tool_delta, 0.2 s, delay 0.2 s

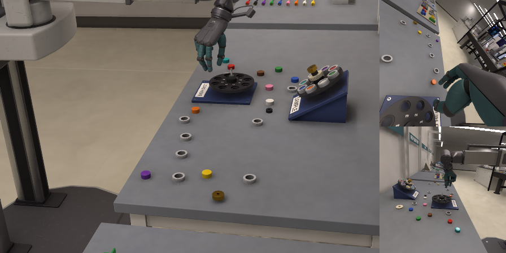R 26 704 1802, -1 100 1, -68 0 -74, 37, tips 15 21 122, 24 73 123, 6 74 123, -8 29 75, -18 31 67. Base. Camera 831, -3 45 89, 100 7 0

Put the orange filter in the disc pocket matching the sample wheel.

R495581552499501498501t500499500i500500500m500500500r500502503l501501503 B500500500
